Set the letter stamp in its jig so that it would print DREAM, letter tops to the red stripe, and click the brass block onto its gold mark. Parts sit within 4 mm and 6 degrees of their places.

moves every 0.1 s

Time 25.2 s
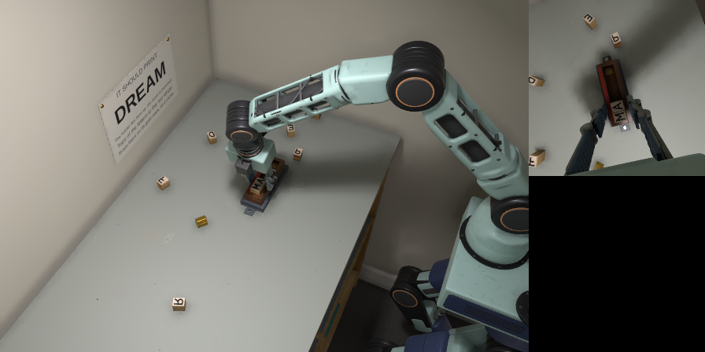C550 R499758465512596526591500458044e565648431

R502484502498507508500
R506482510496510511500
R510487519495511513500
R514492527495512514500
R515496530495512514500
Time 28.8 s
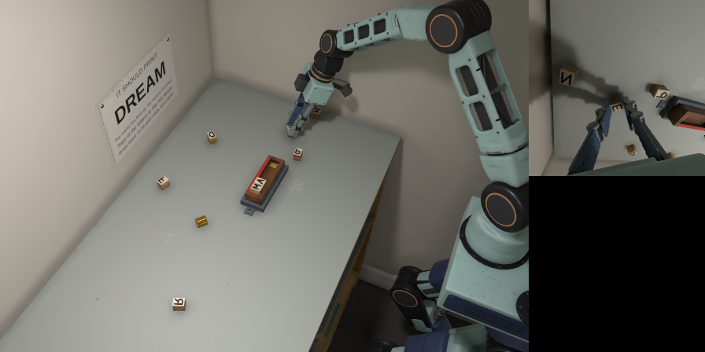C550 R521766521466594495515500401026e592649471

hold
hold
hold
R499490498502495500500
R498479496504490499500
R499471496506488498500
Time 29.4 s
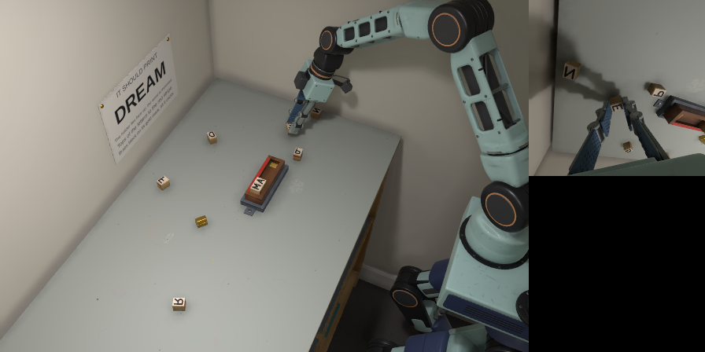C550 R521762520467594495522503402025e593647469

R498468495508486497500
R495468485510485497500
R491470474510486498500
R488478465508486498500
R486486461506484498500
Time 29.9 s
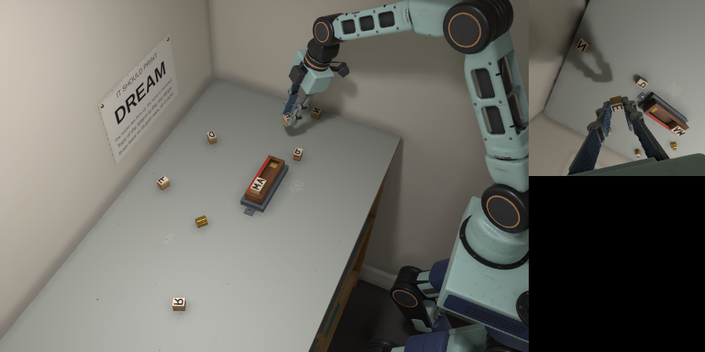C550 R518746510471596503547517413025e594637455

R485494460503484499500
R485497459501484500500
R486499459499484500500
R486500460497484500500e500500500
R485502460494483500500
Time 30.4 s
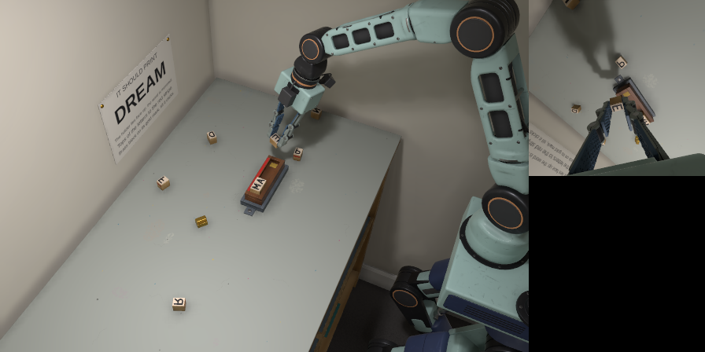C550 R510744488472596497571519432025e594635449

R486504462492482500500
R487506467491482501500
R490509475492484501500
R494511487494487501500
R498511496497490501500
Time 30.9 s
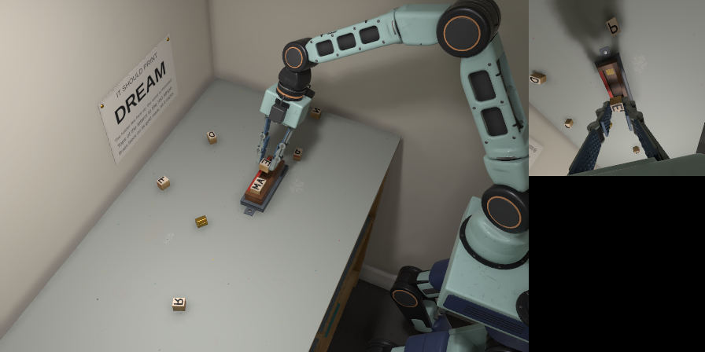C550 R504748472475594476588512455025e590640456

R500506500499495501500
hold
hold
R500500500500500500500
R500502500
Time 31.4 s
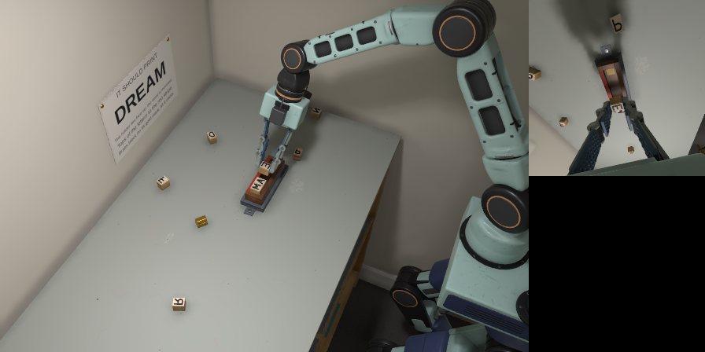C550 R504750472475593474590512459025e590641458

R499509499
R499515498499499501500
R499515498
R500511500500500500500
R501506500
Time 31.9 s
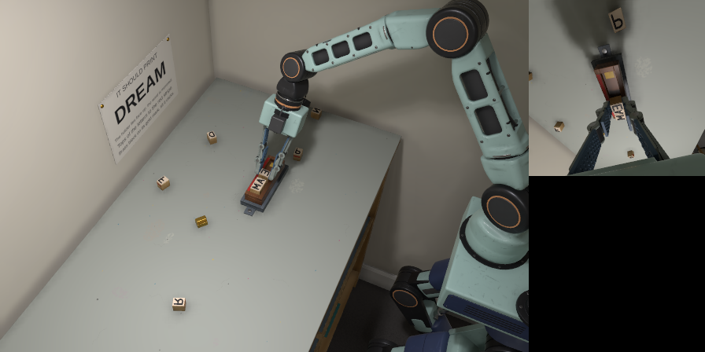C550 R503756472475593473590512459025e588644460

R501502500500500498500
R500502500498500495500
R498504500496500492500
R497505500497500492500
R498504499498500495500
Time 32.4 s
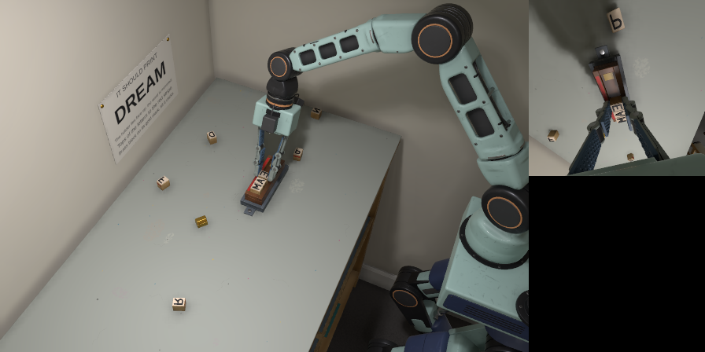C550 R502757472484594469591502459025e583648461

R499503498
R499502497
hold
hold
hold
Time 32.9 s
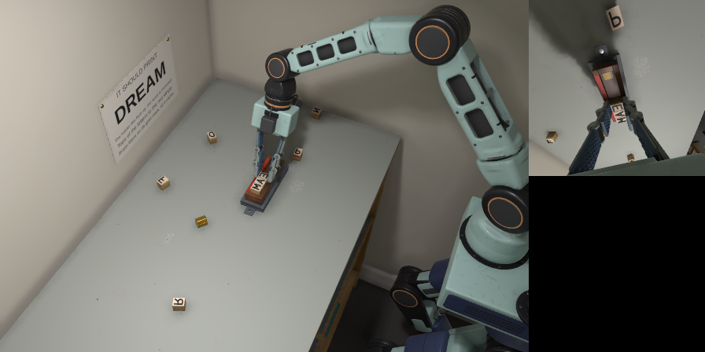C550 R502758471485594469591501459025e581649461

R500502499500499500519
hold
hold
hold
hold
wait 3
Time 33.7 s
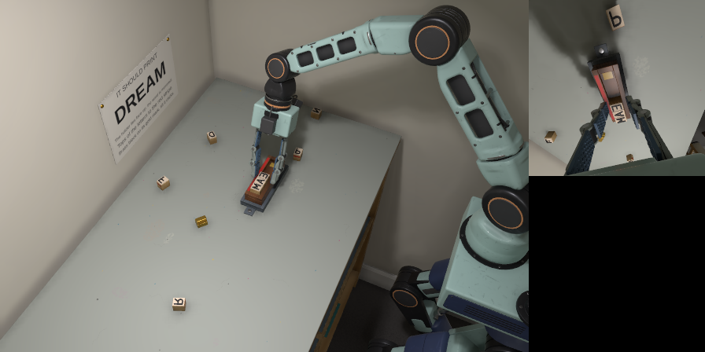C550 R502758471486594469591501459044e581649461

R499492499501499500500
R498484497504498501500
R493480486508497503500
R487482472512496505500
R480487460515496507500e505479464
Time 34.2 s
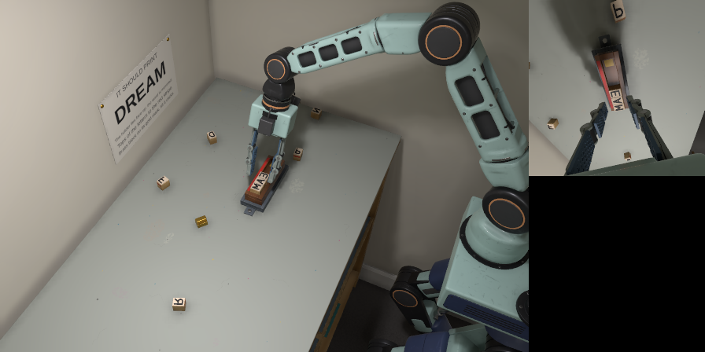C550 R499751465483596479593508464044e583642452

R477493454515496508500
R476497452514497508500
R476499452511497507500
R476500452507495505500
R475500455503495503500
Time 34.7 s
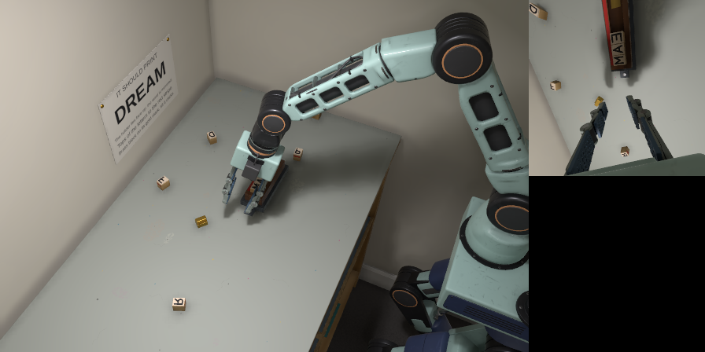C550 R486749440472596499593527475044e581637434

R475500456500495502500
R475500454499494501500
R475501454498494500500
R474501455496494499500
R474500456493493495500e472524501
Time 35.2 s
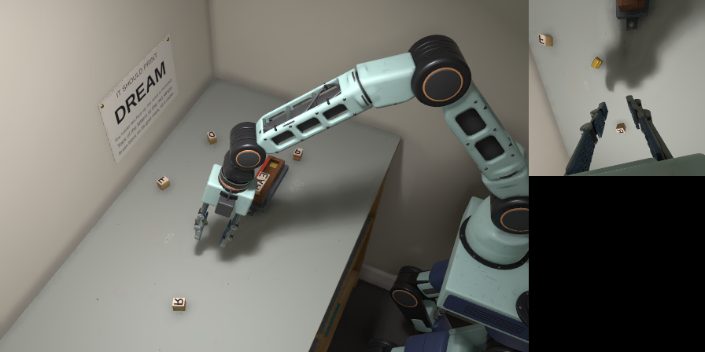C550 R472750415472596493595527484044e570643427

R473501456490492492500
R472504457488492490500
R473507457488492489500
R478513465489493489500
R484518475491493491500
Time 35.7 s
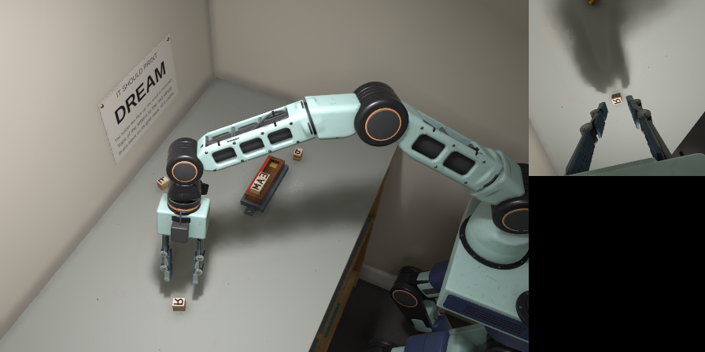C550 R459751395490596474599508493044e549668425

R491517487494494494500
R497513496497496498500
R500507500498498500500
hold
hold
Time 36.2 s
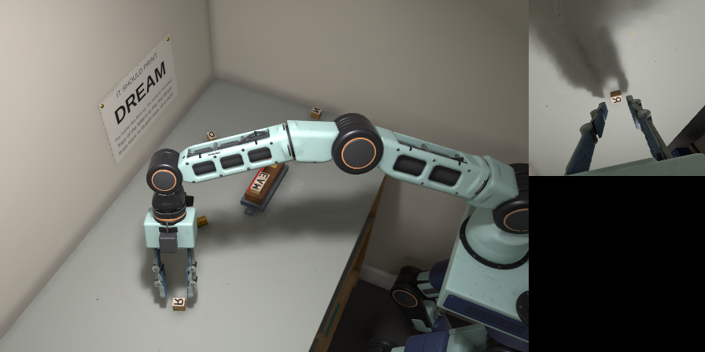C550 R456758390500594466600500501044e543681423

hold
R500508496500501500500
R501516493500502500500
R501519493
R500514495500500500494
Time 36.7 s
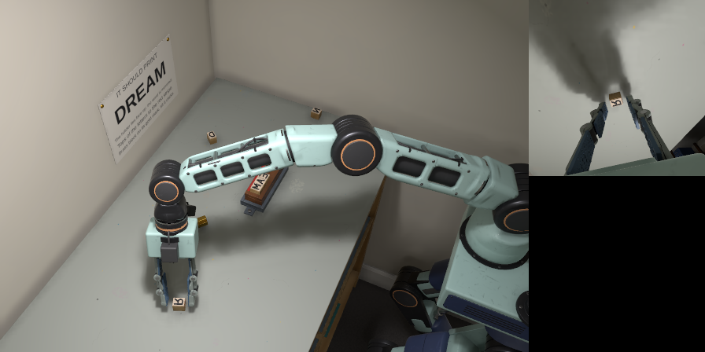C550 R456764388500594466600500499044e542682423

R500509497
R500505498
hold
hold
R500500500500500500462
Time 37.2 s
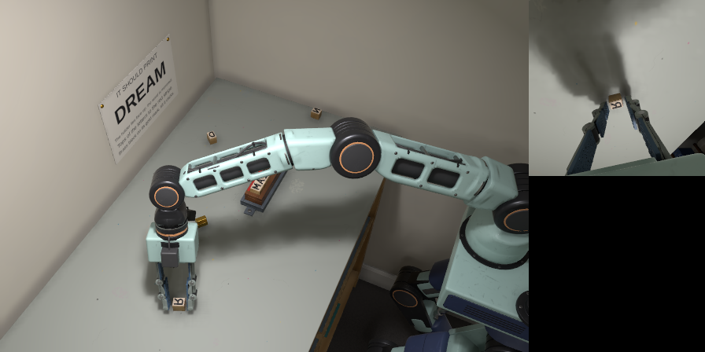C550 R456766387500594466600500499037e542683423

hold
hold
hold
hold
hold
R500490500502495502500
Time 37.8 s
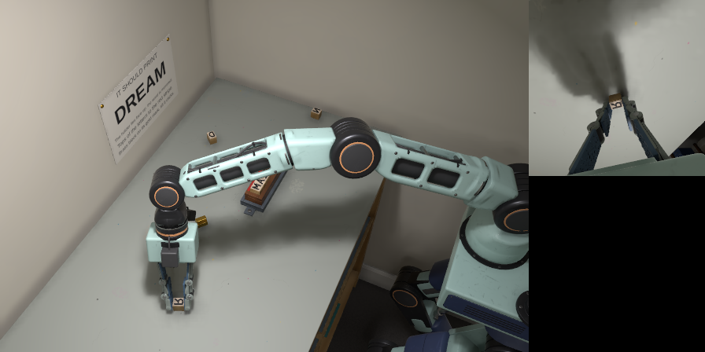C550 R456766387500594466600500500025e542683423

R500480500503490504500
R500475500505487506500
R501477501506485506500
R503476504507483506500
R506475507507483507500
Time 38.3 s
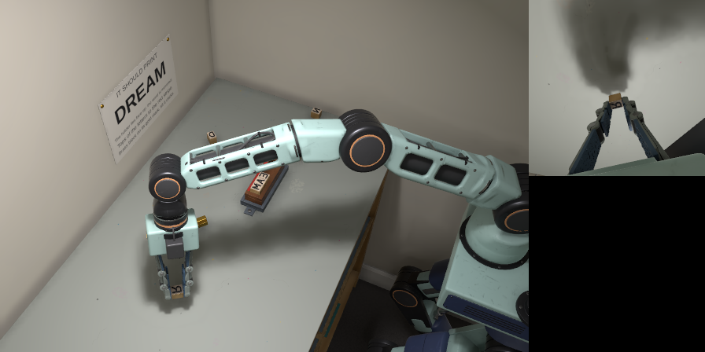C550 R457754388497597474597509525025e545676420

R508476512507483507500
R510479516506484507500
R511484520507484506500
R513487522507483506500e518474514
R513492523507483506500
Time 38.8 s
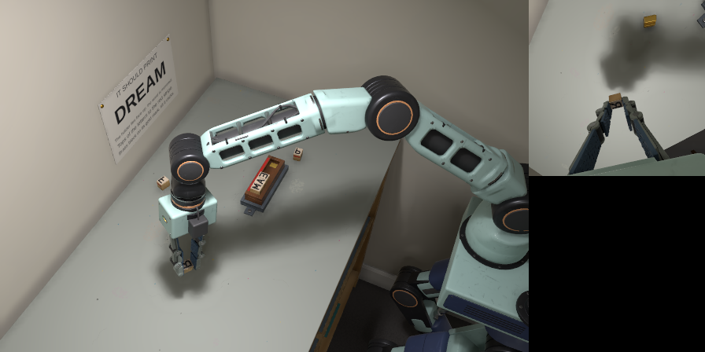C550 R463743398490599486580516558025e554660424

R514495525507483506500
R514497524507484505500
R514498524507484504500
R513500524507483503500
R514500525506483502500
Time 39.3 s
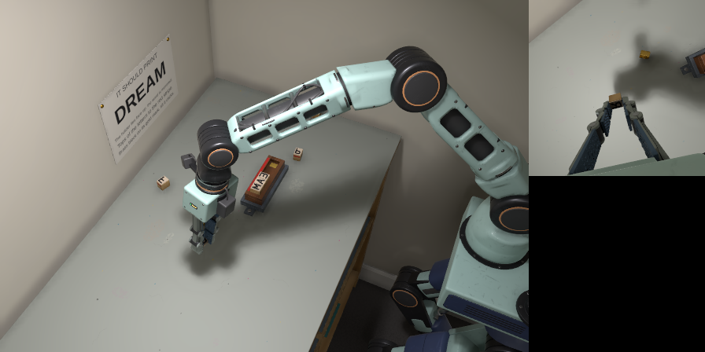C550 R471743411484599495556514582025e564649430

R514500525506483501500
R513500526506483500500
R513500524506484500500
R513500525506483500500
R514499525506483499500
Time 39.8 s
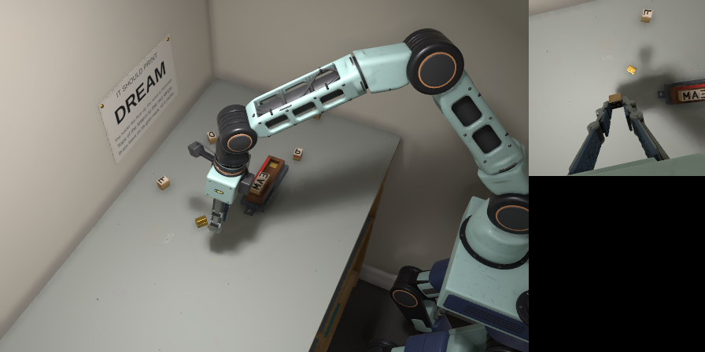C550 R478742424483599500527504596025e571644436

R514500525506483498500
R513500525507483499500
R513500524506484499500
R513500524506484498500e510497511
R513500525506483497500
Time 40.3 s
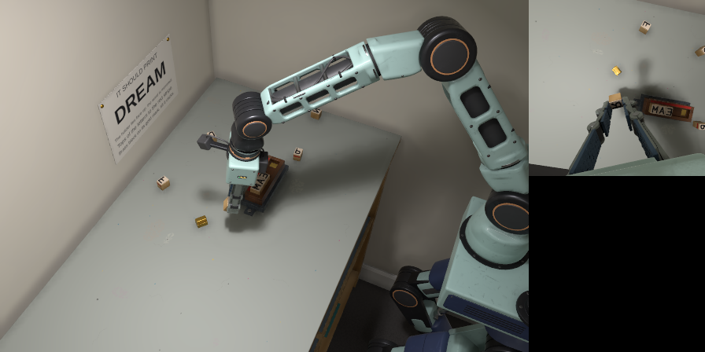C550 R485742436484599506498493600025e577641441

R513500525506483496500
R513500524506483496500
R513500524506484495500
R513500525507483494500
R512500524507483493500
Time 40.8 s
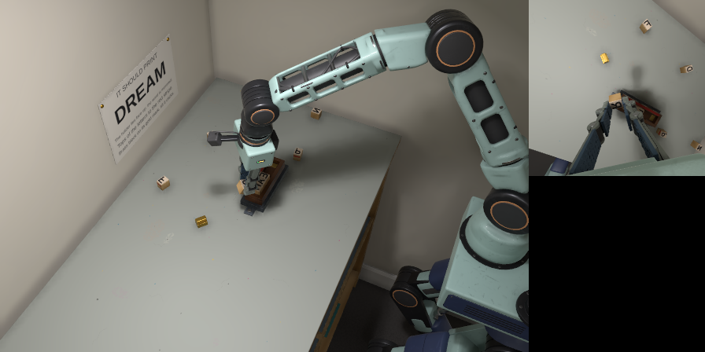C550 R493742451490599514463483591025e581640445

R512500525507483492500
R512500524506484492500
R513501524506484492500
R513502525507484492500
R513502525507483492500
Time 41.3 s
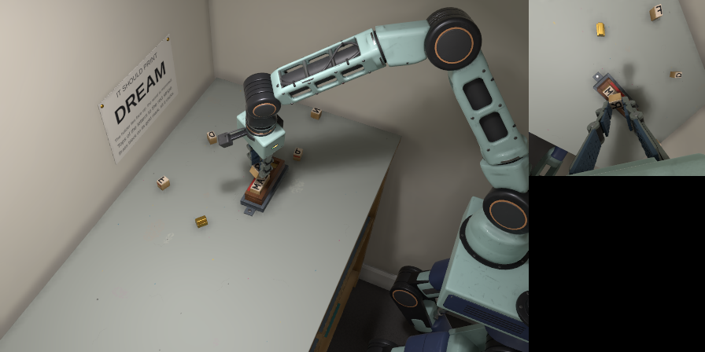C550 R499743463498597523437481575025e581641448

R513503524506483492500
R512505523506484492500
R510509519506484492500e499504507
R507512513505484492500
R503512506504487494500
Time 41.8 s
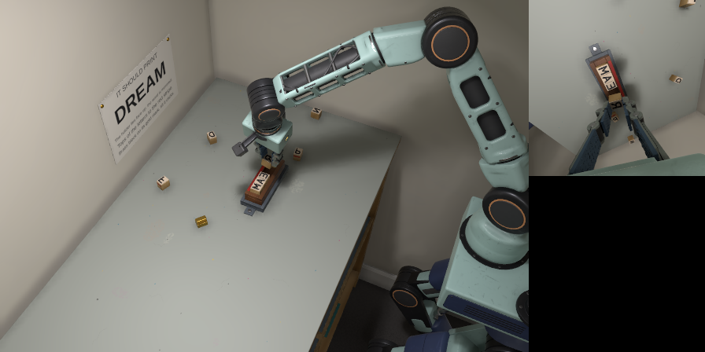C550 R505747474504594534413487547025e581643451

R501511501503491496500
R500507499502495498500
hold
R500500500
hold
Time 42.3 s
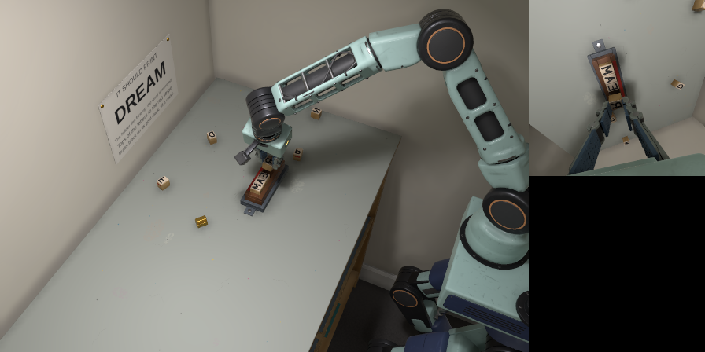C550 R505750474504593536410488542025e580644451

R500501500
R499507501
R498514502499500500500
R498515502
R499510501
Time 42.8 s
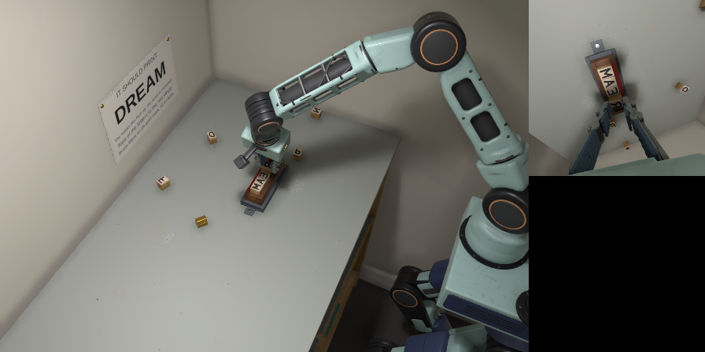C550 R504755475504594535410488542025e578646452

R501505500
R501503500500500499500
R500502500498500495500
R498504500496500492500
R497505500496500492500
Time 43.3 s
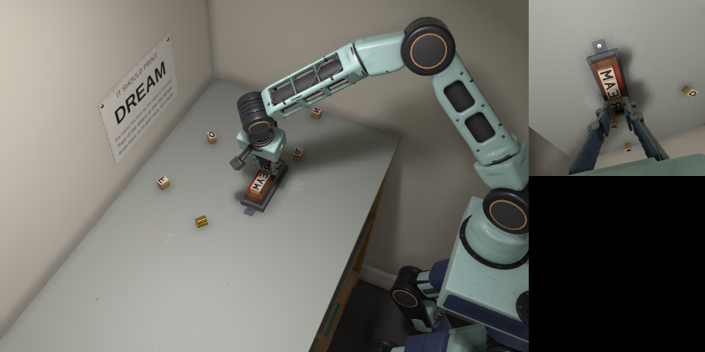C550 R504757475512594532409497542025e574650454

R498505499498500495500
R498503498
R499502498
R499501499
hold
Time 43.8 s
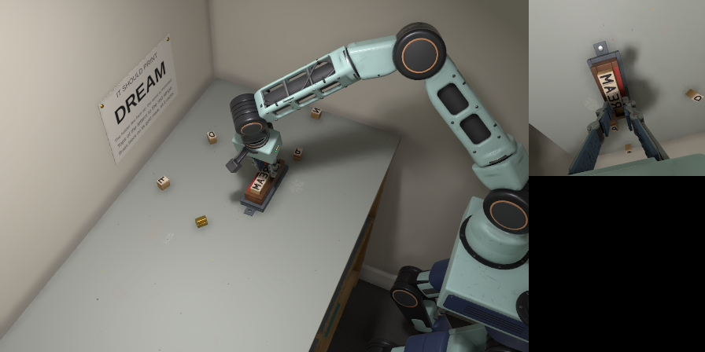C550 R503758474514594531409500542025e571653455

hold
R500500500500500500519
hold
hold
hold
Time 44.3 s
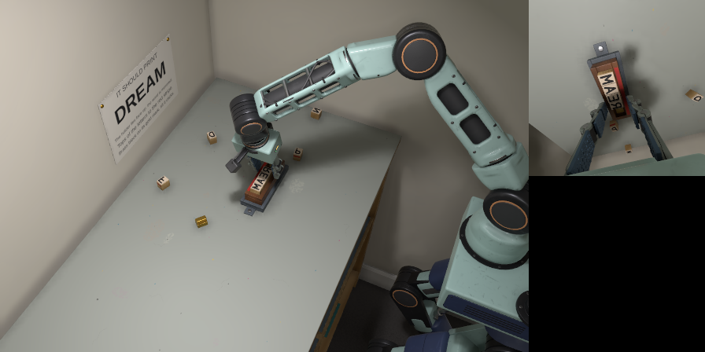C550 R503758474514594531409500542044e571653455

hold
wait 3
R500491500498503504500
R499483503495507508500
R493482512493510510500
R483488522492511511500
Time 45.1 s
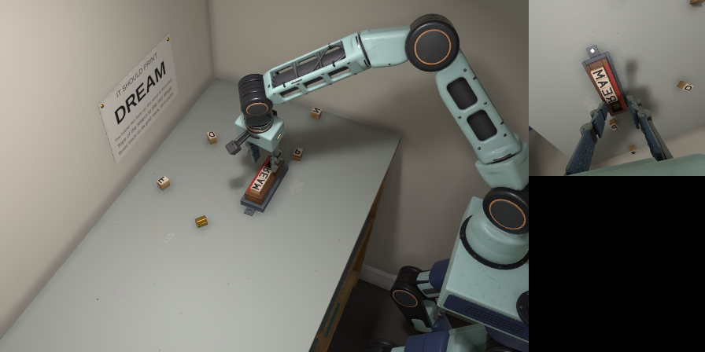C550 R502753476508597525414494550044e576649457

R475494530491512512500
R472497534491512512500
R470499537491512511500e498524527
R470500536490511511500
R470501536490511511500
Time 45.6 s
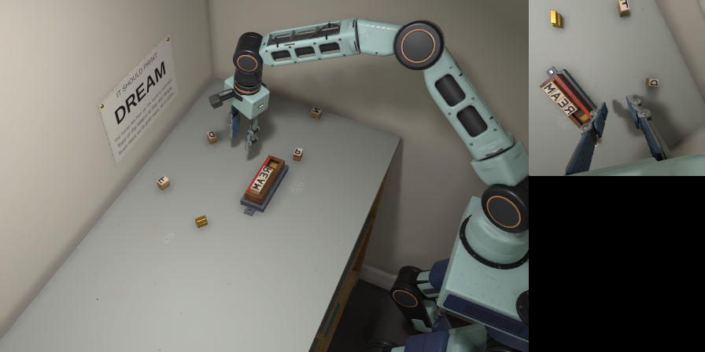C550 R486750496489599505431488571044e576660469

R470501535490512511500
R470503534490512510500
R471505535489511510500
R475510529489511509500
R481515522489511508500
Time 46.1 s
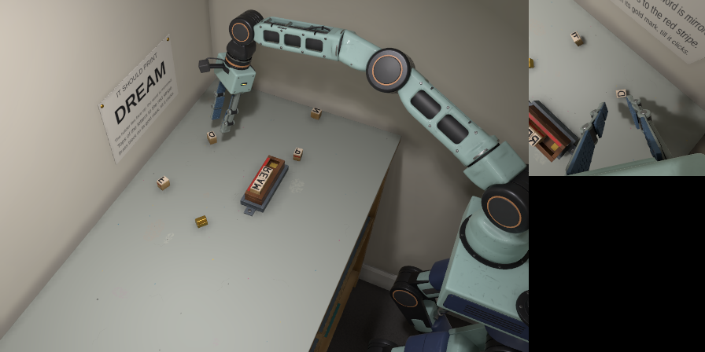C550 R471754514472595489450495586044e568683477

R490515512491509507500
R497513505493507505500
R500505501496504503500
hold
R500500500
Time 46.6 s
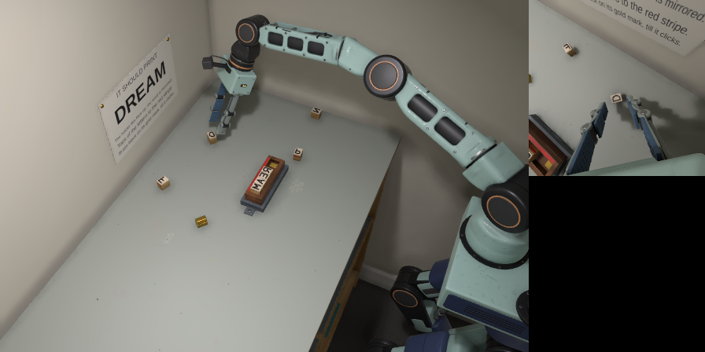C550 R470758516465592483457500590044e568690480

hold
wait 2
R495509498
R490518496500500501500
R490520495
R494514497500500500494
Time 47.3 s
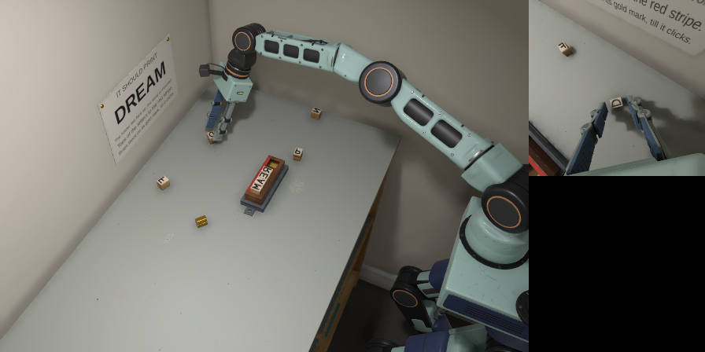C550 R467763515464592483457500590044e566694479

R497509498
R497506499
hold
hold
hold
R500500500500500500462
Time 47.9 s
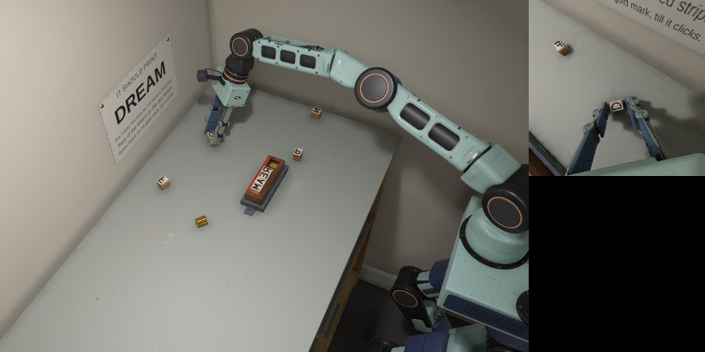C550 R466766514465592483457500590038e564697478

R500500500
hold
hold
hold
hold
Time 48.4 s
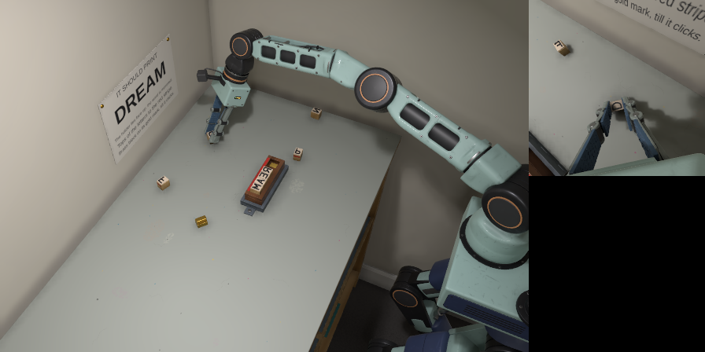C550 R466766514465592483457500590025e564697478

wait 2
R500490500502496501500
R501479499505493501500
R504467497509491500500
R507463493512490499500
R516465486512490499500
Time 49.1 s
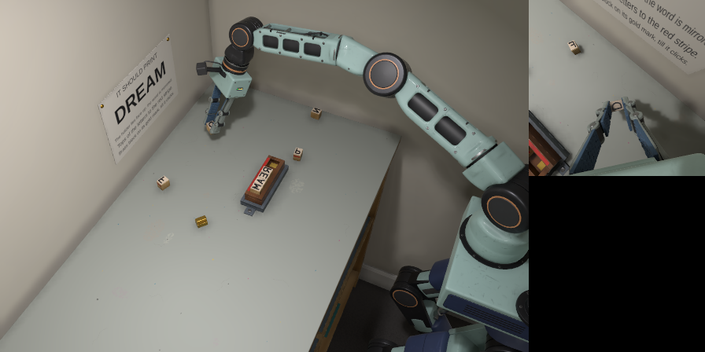C550 R467754513466594490446489583025e568684478

R525472480510491499500e535445500
R533480475508490499500
R538489470505488499500
R541496468502487498500
R542498467500487498500
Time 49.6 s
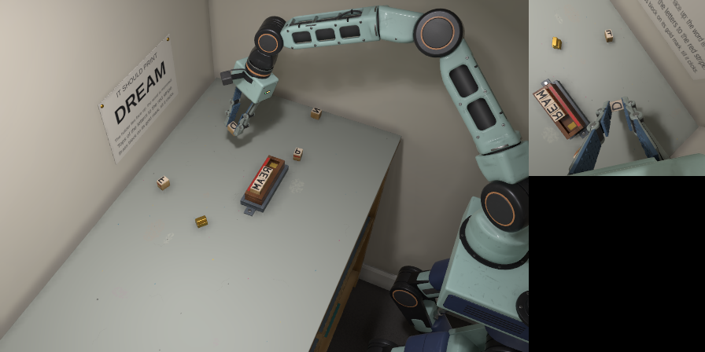C550 R482745500467595498432478570025e589657476

R542501467496486498500
R543503468491485498500
R538506473488485499500
R531509477487485500500e526514523
R520511484489486500500
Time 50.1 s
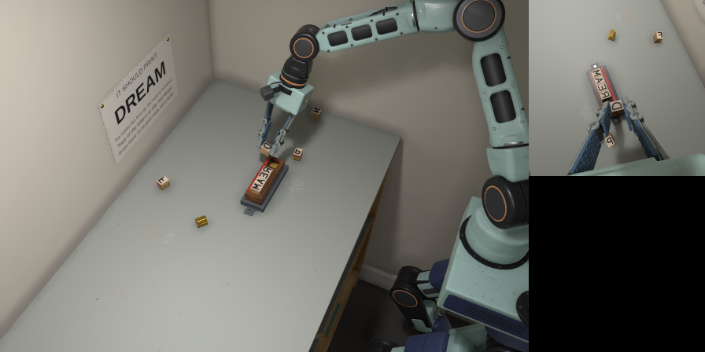C550 R505746483471593478415486550025e606652480

R508512494493489501500
R500509499497494501500
R500505500499498500500
hold
hold
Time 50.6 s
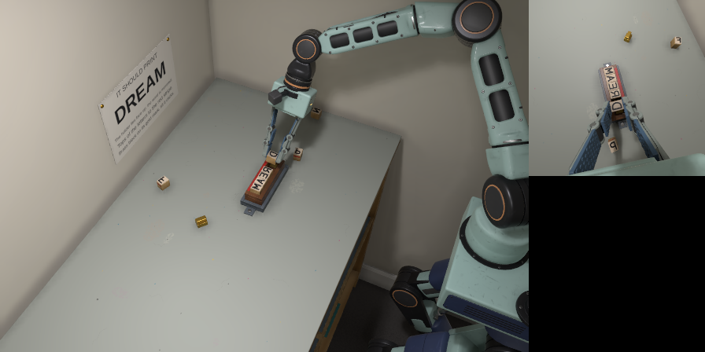C550 R508750481473591469410488542025e607658485

R499501500
R498507498499499500500
R496514497499498500500
R497515498
R499511499
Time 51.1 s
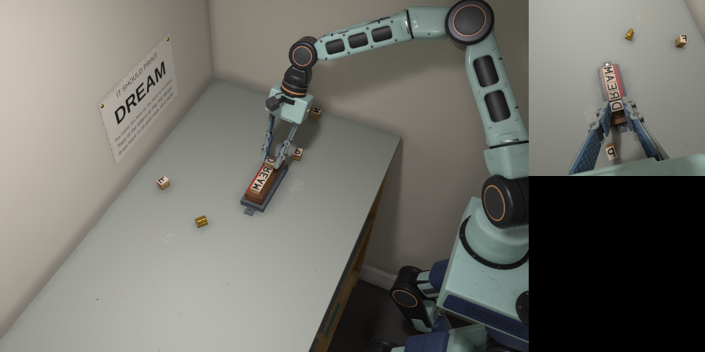C550 R506755481474591468409488540025e605660486

R501505499500500500500
R502503499499500499500
R500503500498500495500
R498504501496500491500
R497505500497500492500
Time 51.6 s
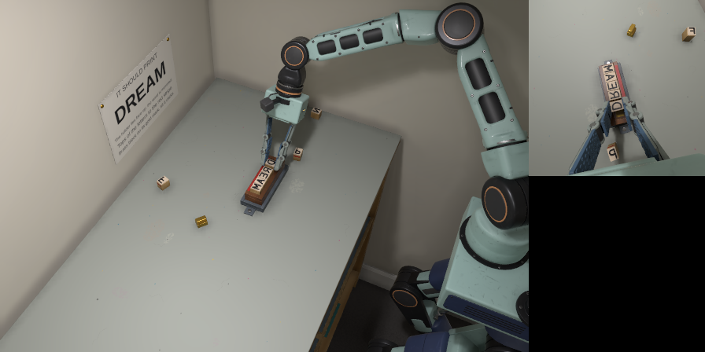C550 R506757481482592464409498541025e601664487

R497505499498500495500
R498506497
R498507497
hold
R498505497
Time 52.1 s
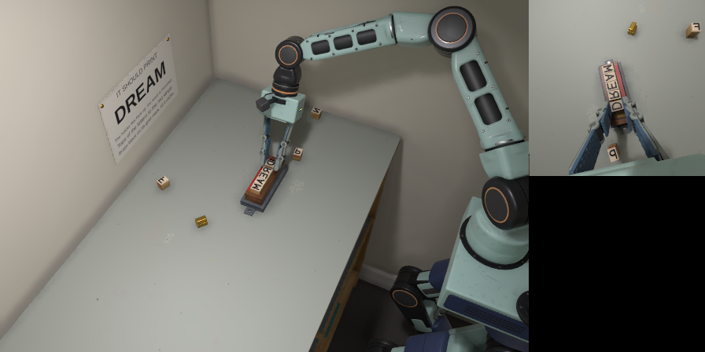C550 R506757481484592463409501541025e598666487

hold
hold
R498504497501500500519
hold
hold
